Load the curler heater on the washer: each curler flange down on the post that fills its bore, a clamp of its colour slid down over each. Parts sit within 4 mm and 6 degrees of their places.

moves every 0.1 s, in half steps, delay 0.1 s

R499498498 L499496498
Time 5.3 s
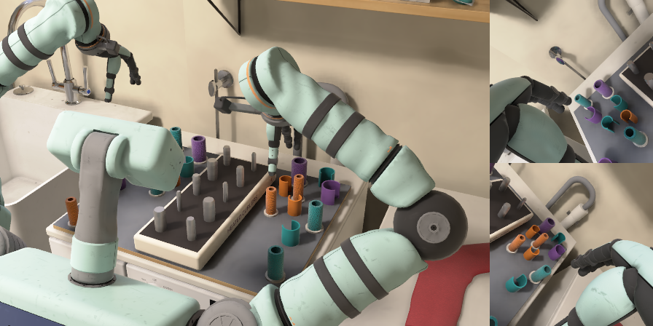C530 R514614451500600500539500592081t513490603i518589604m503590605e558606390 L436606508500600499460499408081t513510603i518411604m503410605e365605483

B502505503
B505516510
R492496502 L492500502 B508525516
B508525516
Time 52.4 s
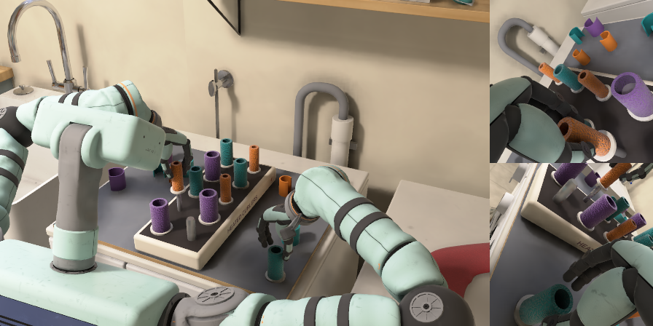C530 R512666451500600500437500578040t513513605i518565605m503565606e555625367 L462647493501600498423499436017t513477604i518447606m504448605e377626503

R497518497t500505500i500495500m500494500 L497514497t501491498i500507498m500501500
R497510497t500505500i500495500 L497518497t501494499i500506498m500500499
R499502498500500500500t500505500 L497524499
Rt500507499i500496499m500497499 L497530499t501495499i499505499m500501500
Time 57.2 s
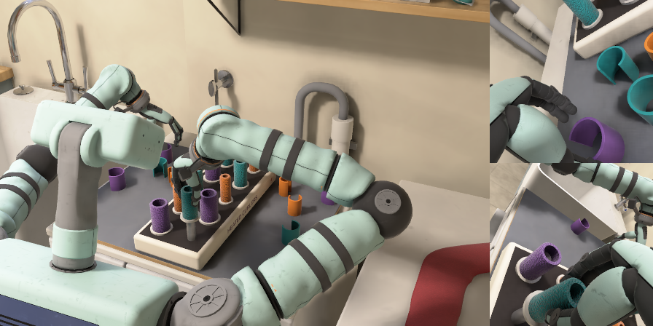C530 R470647469499600502437498578025t513519604i518557605m503557605e551622422 L444669565500600500401500484055t513495605i517427606m503427605e383651507

R499512498 L497520497i500504500m500505500
R499514498t501509498 L498510496t500496500i500504500m500505500
R499518498t500508499i500495499 L498502496t500496500i500503500m500504500
R498528496t500506499i500496499m500497499 Lt500496500
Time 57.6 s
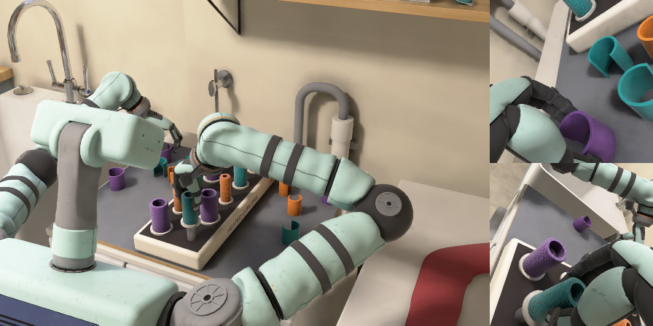C530 R470650469499600502437498578024t513520604i518557605m503557606e552624422 L443673565500600500401500484044t513490605i517433606m503433605e381654507

R499534498t500505499
R499532498t500504499i500498499m500498499 Lt501482497i500512498m500506499
R499526498t500504499 L500492496t502468491i500521495m500510497
R499518498 L500478496500496500500t502468490i500521494m500511497
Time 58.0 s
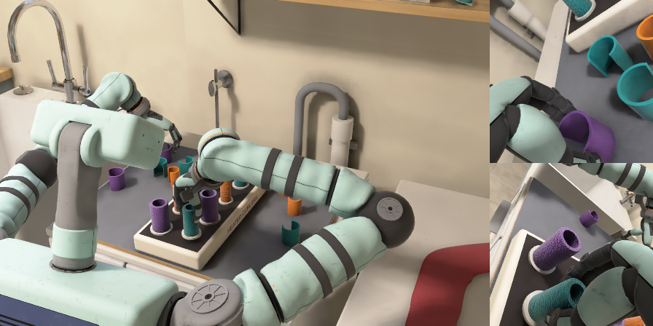C530 R470658469499600502437498578025t513519605i518557605m503557605e553627423 L443673565500600500401500484039t513487605i518435606m503436605e381654507

R499510498 L503456492500494500500t502473493i499519495
Rt500501500i500499500m500499500 L510428483500490500500t502481496i499515497m501508498
R501496497t500499500i500501500m500501500 L522410469500486500500t501486498i499511498m501506499
R501492497t500498500i500502500m500502500 L539410453500484500500t501490498i499508499m501504499
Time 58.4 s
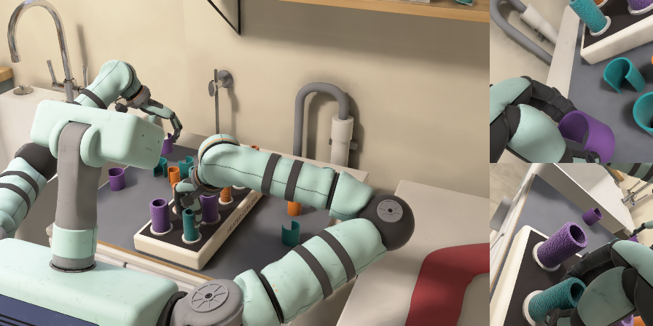C530 R470660469499600502437498578026t513519605i518558605m503557605e553629423 L445662563500600500402500478038t513487605i518436605m503436605e382649507

R499486498t500498500i500502500m500503500 L551422440500484500500t500492499i499506499m501503500
R499474498500504500500t500497500i500503500m500503500 L561442429502484499500t500494500i499505500
R506460504500510500500t500497500i500504500m500505500 L567458422501482497500t500495500i500504500m500502500
R523442523500520500500t500495500i500506500m500507500 L569470417499482498500i500503500
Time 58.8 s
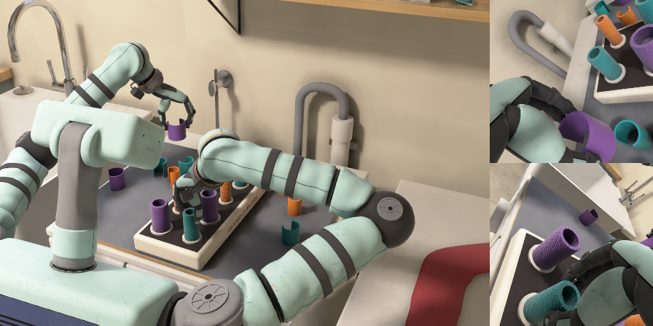C530 R471656469499600501439498579032t513516605i518561605m503560605e553627423 L457648550499600501406500466040t513489605i518436606m504436605e384641507

R540438544500526500500t500497500 L571482416499484498500t501495499
R557462563500528500500 L570490419499486498500
R568486576500530500500 L565496427497486499500t501494499
R572498580500532500500 L547496446498490501500t500492499i499505499
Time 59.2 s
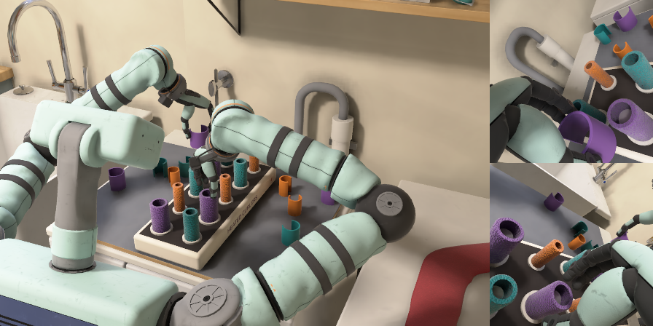C530 R481647480499600501455499589041t513513605i518566605m503567605e552623421 L473644532500600500411500455040t513489604i518436606m503436605e390638505

R572502580502532499500 L527496465500494500500t500491499m500503499
R570506579501530497500 L508496484t500492499
R570508579499530498500
R571512581501530497500 Lt501490499i500506499
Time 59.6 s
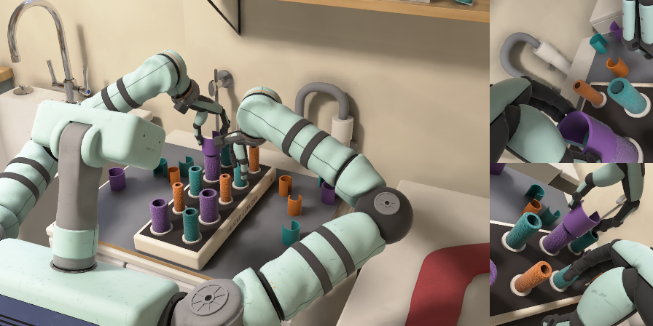C530 R497648498499600500477500597041t513513605i518566605m503567605e552625423 L479644526499600500413500451040t513488604i517436605m503436605e395636504

R571518581502530499500
R569526577502532499500
R567536572501532497500 Lt500491499
R557550563501530497500
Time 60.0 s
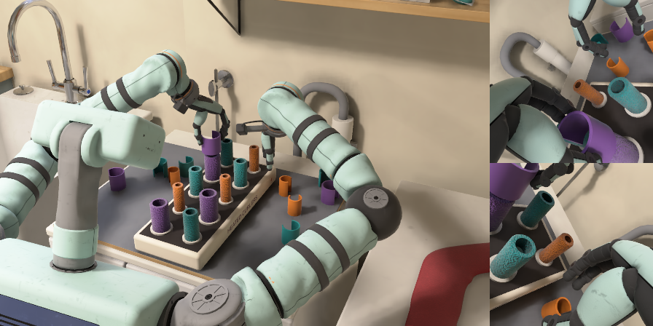C530 R513653515499600499500501600041t513513605i518566605m503567605e550629429 L478644526500600500413500451039t514488604i518436605m503436605e394636504

R545558551501526497500
R525550529502518499500
R509536511502512499500
R499516503 L498496496
